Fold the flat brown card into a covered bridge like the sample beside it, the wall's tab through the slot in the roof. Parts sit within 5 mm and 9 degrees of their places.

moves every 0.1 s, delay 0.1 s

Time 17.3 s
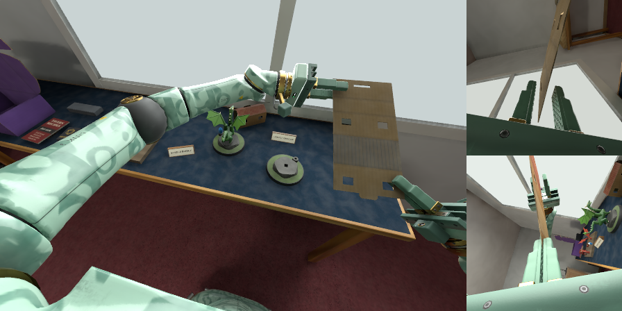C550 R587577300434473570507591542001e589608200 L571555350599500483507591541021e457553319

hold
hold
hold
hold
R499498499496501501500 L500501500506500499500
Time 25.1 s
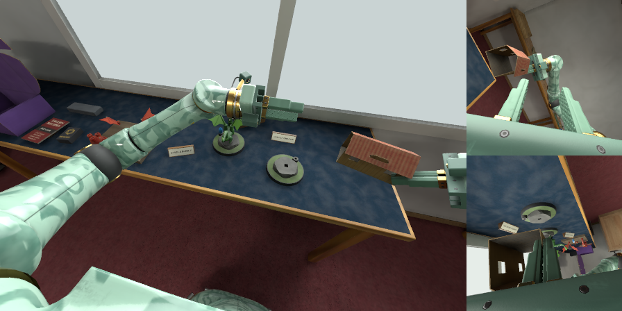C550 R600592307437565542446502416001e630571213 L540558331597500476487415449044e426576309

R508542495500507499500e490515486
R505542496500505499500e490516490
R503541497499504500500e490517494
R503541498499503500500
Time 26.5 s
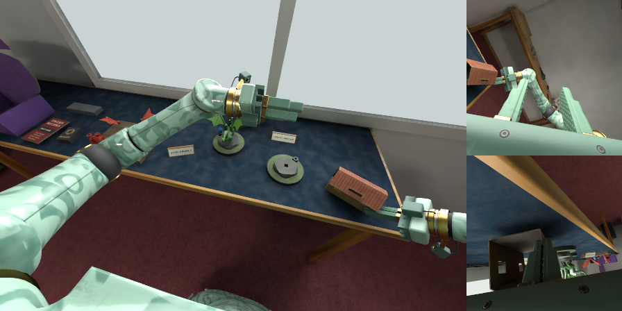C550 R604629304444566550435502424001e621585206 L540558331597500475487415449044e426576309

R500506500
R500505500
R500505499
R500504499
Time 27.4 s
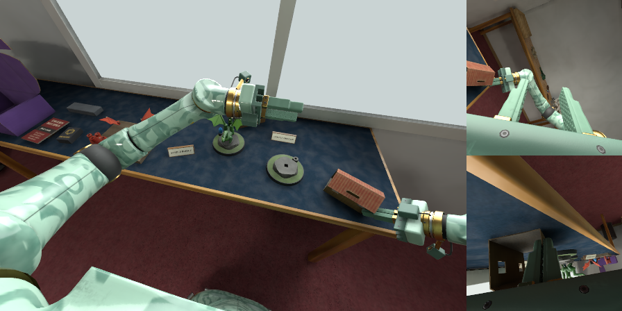C550 R604632304444566550435502424001e620586206 L540558331597500475487415449044e426576309

hold
hold
R500500500500500500514
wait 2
R503495496
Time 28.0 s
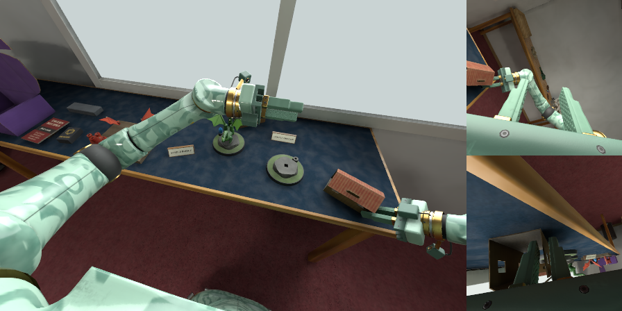C550 R604632304444566550435502424015e620586207 L540558331597500475487415449044e426576309

R508489492500500500503
R515482486
R520475481500500500515
R524471477
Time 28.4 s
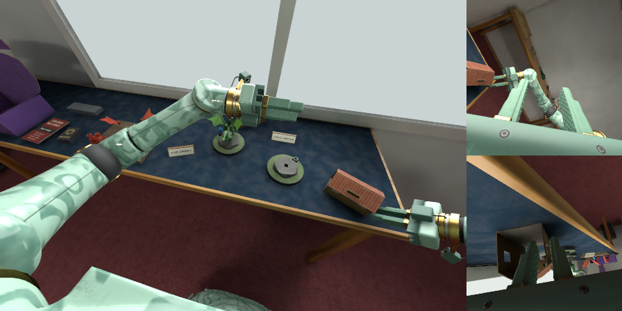C550 R609627300444566550434502425031e622583204 L540558331597500475487415449044e426576309

R526469476500500500511
R523472478
R519476482
R512485488
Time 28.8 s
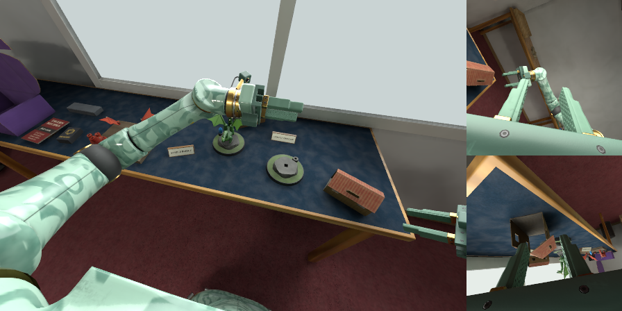C550 R619615291444566550434502425044e627572196 L539558331597500475487415449044e426576309

hold
hold
R500499500
R500499500
hold
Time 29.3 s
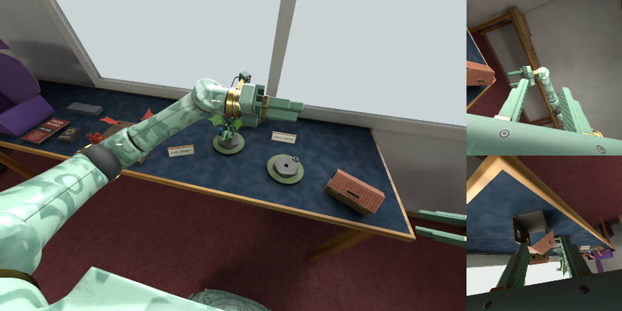C550 R621612289444566550434502425044e628569193 L540558331597500475487415449044e426576309

hold
hold
hold
hold
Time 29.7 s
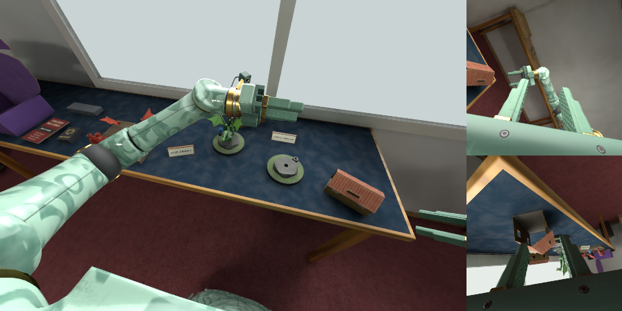C550 R621612289444566550434502425044e628569193 L540558331597500475487415449044e426576309

hold
hold
hold
hold
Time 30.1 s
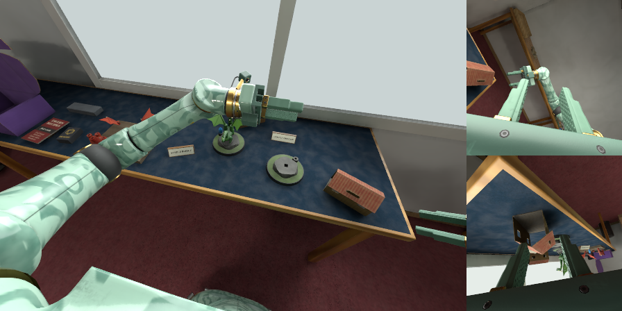C550 R621612289444566550434502425044e628569193 L540558331597500475487415449044e426576309

done
